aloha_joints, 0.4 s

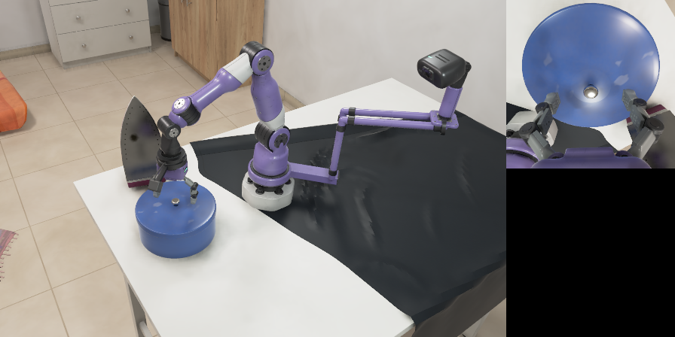R joints 44 9 113 0 58 -44, 205 -198 970, 0 0 -100, 0 -100 0, 82. Camera 988 140 1716, -78 -15 -61, -22 98 4
[0.767, 0.165, 1.971, 0.002, 1.009, -0.770, 1.00]

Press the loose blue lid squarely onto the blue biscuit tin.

[0.767, 0.062, 1.784, 0.004, 1.297, -0.772, 1.00]
